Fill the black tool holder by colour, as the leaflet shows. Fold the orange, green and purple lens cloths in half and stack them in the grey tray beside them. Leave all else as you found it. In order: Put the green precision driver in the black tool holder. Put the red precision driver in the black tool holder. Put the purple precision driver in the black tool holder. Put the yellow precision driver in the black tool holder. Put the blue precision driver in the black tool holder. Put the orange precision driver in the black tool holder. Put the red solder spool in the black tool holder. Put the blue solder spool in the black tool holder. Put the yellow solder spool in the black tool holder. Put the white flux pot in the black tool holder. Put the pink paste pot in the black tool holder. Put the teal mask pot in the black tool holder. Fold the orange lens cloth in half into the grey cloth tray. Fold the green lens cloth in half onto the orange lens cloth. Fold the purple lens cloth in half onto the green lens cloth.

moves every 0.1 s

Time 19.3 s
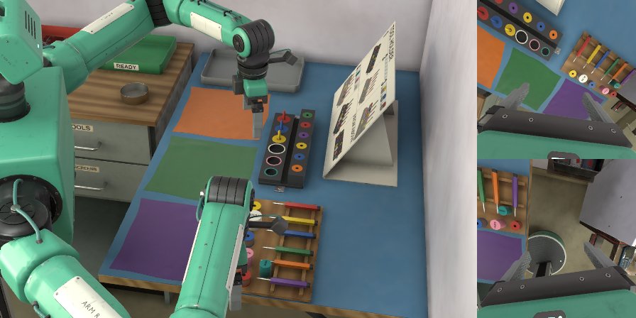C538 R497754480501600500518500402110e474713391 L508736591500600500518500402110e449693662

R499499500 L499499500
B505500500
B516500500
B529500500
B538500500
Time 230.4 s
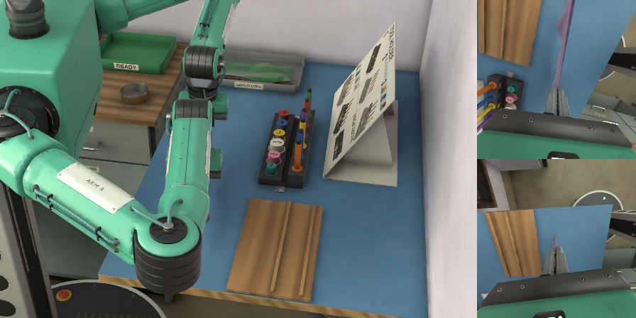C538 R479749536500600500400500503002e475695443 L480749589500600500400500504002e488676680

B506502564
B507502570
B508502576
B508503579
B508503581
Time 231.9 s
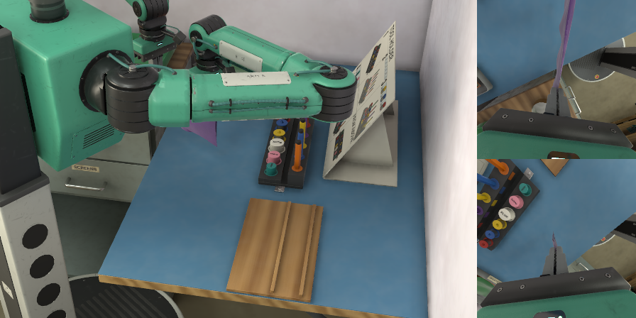C538 R481749625500600500430500429002e547695559 L443749662500600500430500429002e382676729

B504502542
B504501534
B503500525
B502500515
B500500506
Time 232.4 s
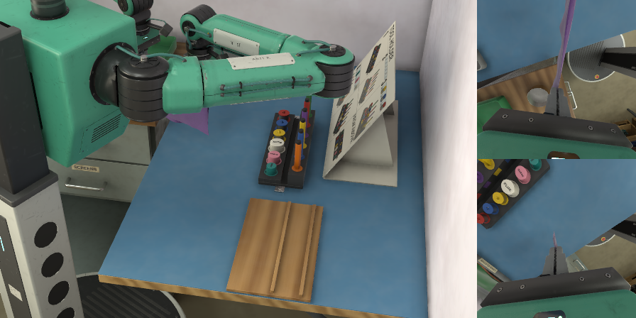C538 R476749637500600500438500421002e549695579 L433749669500600500438500421002e365676728

hold
hold
hold
hold
hold
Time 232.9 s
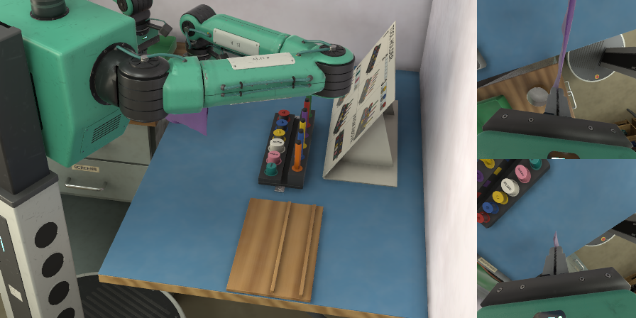C538 R476749637500600500438500421002e549695579 L433749669500600500438500421002e365676728

hold
hold
hold
hold
hold
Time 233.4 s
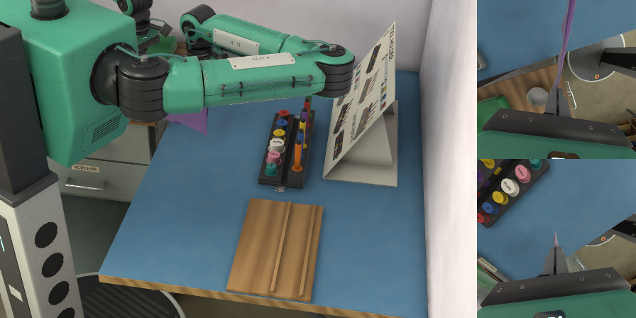C538 R476749637500600500438500421002e549695579 L433749669500600500438500421002e365676728

hold
hold
hold
hold
hold
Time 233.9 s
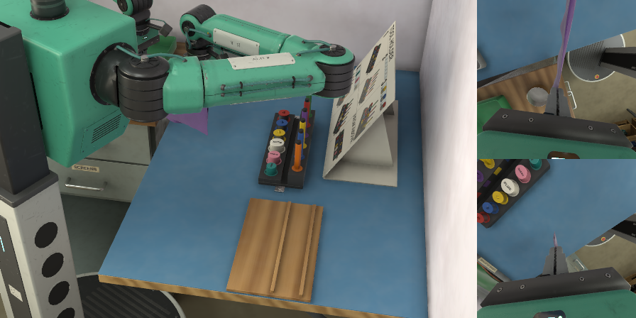C538 R476749637500600500438500421002e549695579 L433749669500600500438500421002e365676728

hold
R503499503500499500500 L502499501500499500500
R507499509500497500500 L505499504501497500500
R514499517501495499500 L509499509501494499500
R520500523502493499500 L513500513502492499500
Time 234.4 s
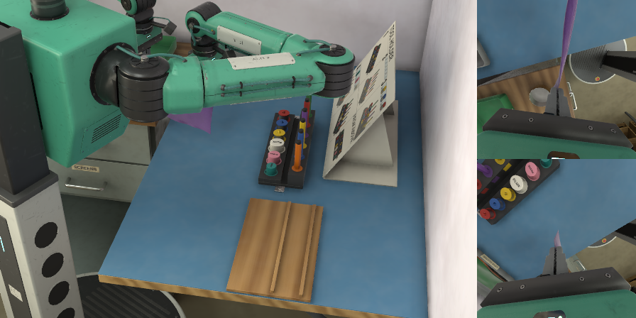C538 R480748642501600501443501418002e549695579 L436749672501600501443501418002e365676728

R524500528502491499500 L516500515502491499500
R526500530502490499500 L517500515502491499500
R526499531502490499500 L517499516502491499500
R526499531503491498500 L518499517502490499500
R526499532503491498500e498497507 L519499518503491498500e509498498
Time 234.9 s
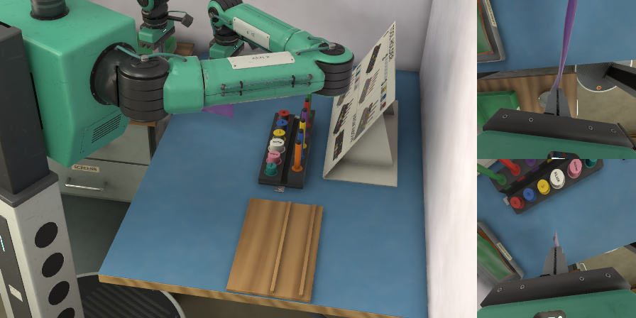C538 R494749659502600505458505409002e548695580 L446749681502600505458505409002e368677728

R526500532503492498500e498497509 L519500518503492498500e510498498
R525500532504492499500e497499509 L520500519504492498500e511500498
R525500532504493499500 L521500520504492498500e511499498
R525500532504493498500 L521500520504493499500
R525499533505493498500 L521499520504493499500
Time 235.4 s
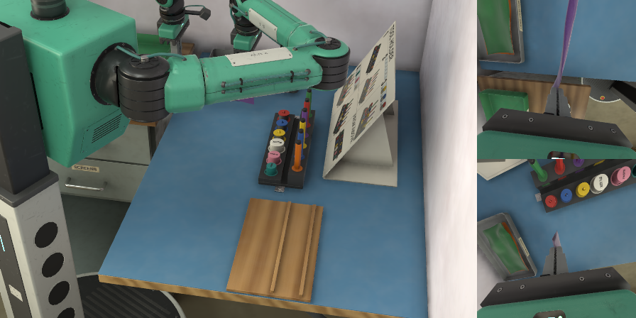C538 R508749676503599511471511405002e547694585 L457750692503599512471512405002e374675727

R524499533505494498500 L520499521504494498500
R523500532505495498500 L520500523505495498500
R521500532506496498500 L519500526505496498500
R521500533506498498500 L519500529506497498500
R520500533506499499500 L519500530506499499500e511500497
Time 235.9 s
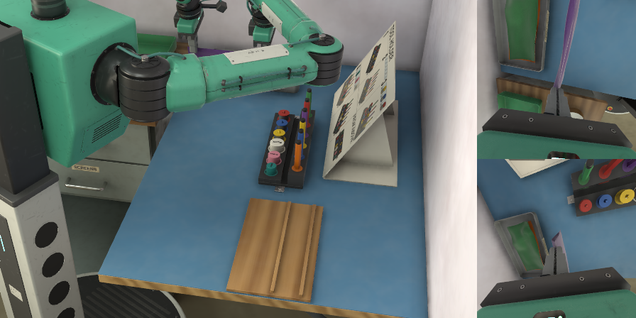C538 R521749694505598520478521405002e544695592 L468750706504598521479521405002e380676725

R520499533507499498500 L519500531507499499500e513498496
R520499532507499498500 L520499531507499498500e513499496
R519499532507499498500 L519499531507499498500
R519499533507499498500 L518499530506499498500
R518499533507499498500 L518499530506499498500
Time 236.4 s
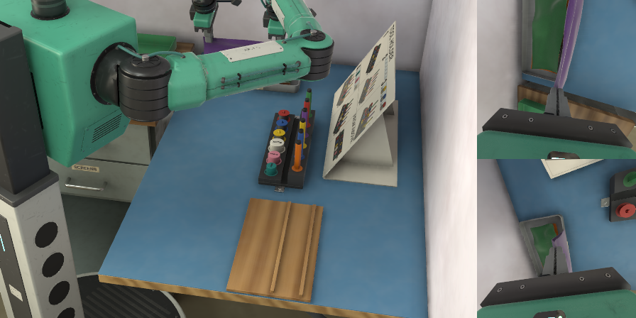C538 R532750712506595532481532407002e539697601 L479750723506595532481532407002e386676724

R516499531507499498500 L517500530507499498500
R514500529507500498500 L514500529507500499500e511503496
R510500528507500499500 L510499528507500499500e508502497
R507500527507500499500 L507499527507500498500e506503498
R505500527507500498500 L505501526507500498500e505502498
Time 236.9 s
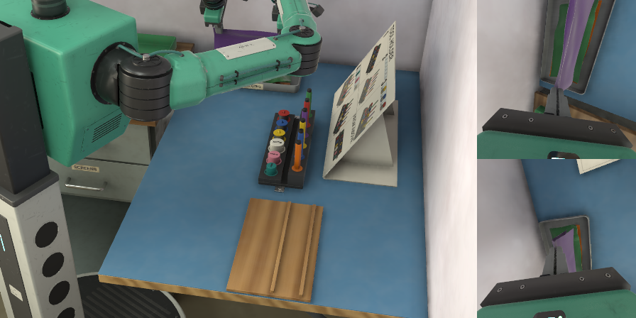C538 R538750728508590543482543412002e533699610 L485751738508590543483544412002e390677722

R504500526507500498500 L504501525507500498500
R504499526507500498500 L504500526507500499500
R505500525507500498500 L504501525506500499500
R504501525506500498500 L505500525506500498500
R504502523506500499500 L505501524507500498500
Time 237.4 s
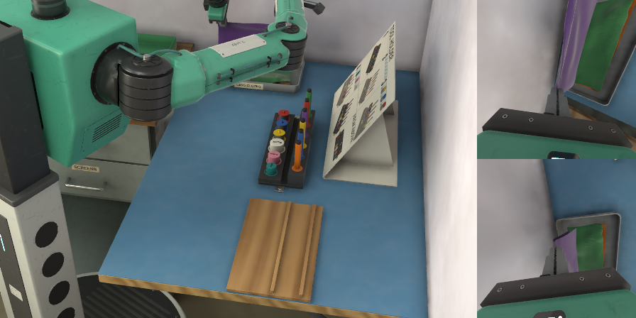C538 R541751742510584553484554417002e526701619 L488752753510584553484554417002e392679722

R503502520506500499500 L503503520506500499500
R503504516506500498500 L503505516505500499500
R502505512505500498500 L502506512505500499500
R501506508504500499500 L501507509504500499500
R501505505 L500505506503500499500
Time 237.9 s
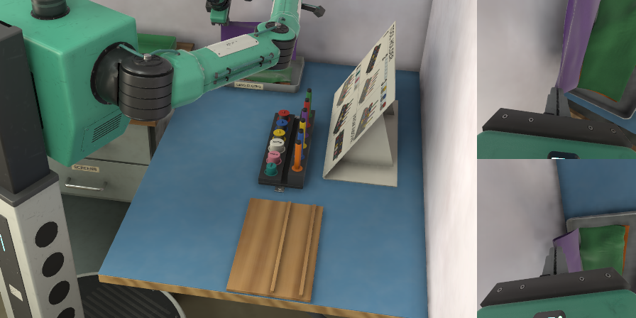C538 R542754750512580559485561422002e520704625 L489755760512579560484561422002e394682721

R499503502502500500500 L500503503
R499500500
hold
hold
hold
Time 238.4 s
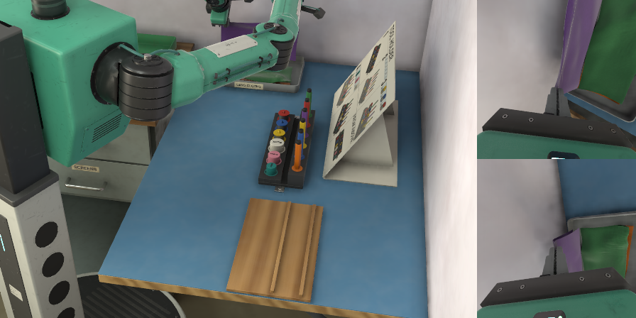C538 R542755751512579560485561423002e518705626 L489756761512579560485561423002e394683721

hold
hold
R498498498 L499498499
hold
hold
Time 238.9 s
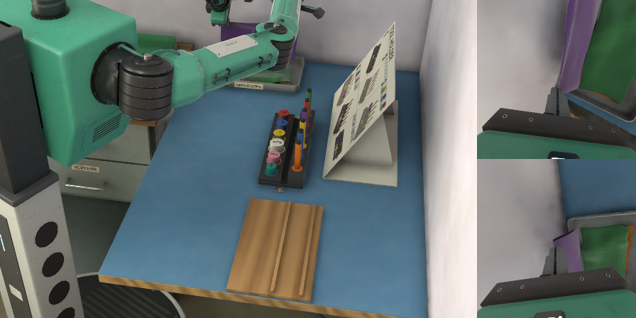C538 R542755751512579560485561423002e519705625 L489756761512579560485561423002e394683721

L500498499
hold
hold
L499499499
hold
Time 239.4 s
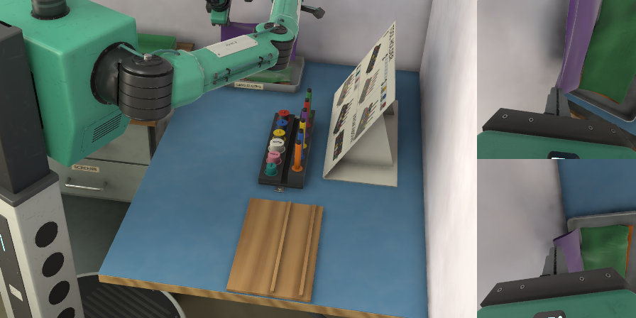C538 R542755751512579560485561423002e519705625 L489756761512579560485561423002e394683721

hold
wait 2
R498499498501500500500 L499500499501500500500e504500498
R498500498502500499500 L498501500502500500500
R497503499503500499500 L498502500503500499500
R496504500504500499500 L497504500504500499500
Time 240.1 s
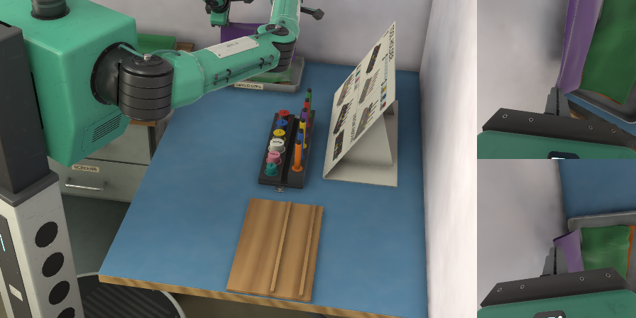C538 R542756751512577562485563424002e520706624 L489757761512577562485563424002e394682721

R496506499504500499500 L496506500504500499500
R497507497503500500500 L496507498503500500500
R497507495502500500500 L497507496502500500500
R497507493 L497507493
R496507491500500500500 L497507491
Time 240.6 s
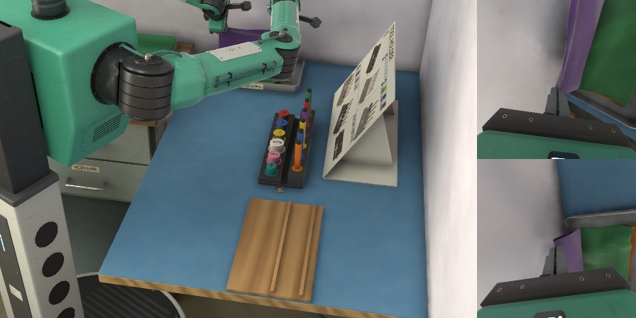C538 R540760750513574566486567427002e522709621 L488761760513574566485567427002e394684721

R497508488499500500500 L497508490499500500500
R497508487498500500500 L497508488498500500500
R496508486497500501500 L497509487497500501500
R496509486497500501500 L497509486497500501500
R497510485497500501500 L497509486497500500500
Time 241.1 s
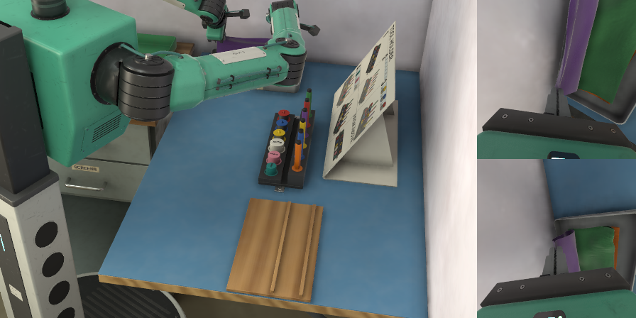C538 R539765744512577563485564425002e526711616 L486766754512577563485564425002e394686721

R497511484 L496510485498500500500
R497511484498500500500 L496512485498500501500e504505498
R496512484497500500500 L497513484497500501500e506505498
R496512484497500501500 L497513484497500500500
R495513484497500501500 L496513484497500500500
